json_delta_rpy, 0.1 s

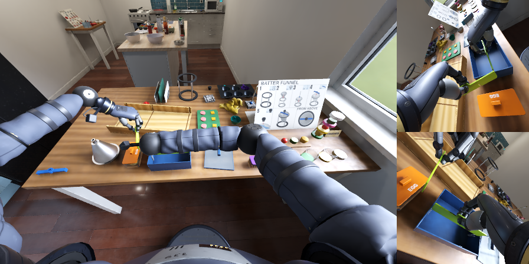R 487 161 113, 5 -3 -100, 100 7 5, 0, tips 15 41 124, 24 54 125, 6 54 125, -10 43 56, -22 42 51. L 559 301 170, 0 0 -100, -33 94 0, 0, tips 15 -39 124, 24 -52 126, 7 -53 125, -10 -43 56, -22 -42 51. Base. Head 0 49. Camera 128 0 638, 66 0 -75, 0 -100 0

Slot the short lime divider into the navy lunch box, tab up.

{"right": {"position": {"x": 0.2, "y": -0.3, "z": -4.6}, "rotation": {"roll": 0.3, "pitch": 0.0, "yaw": 0.1}}}
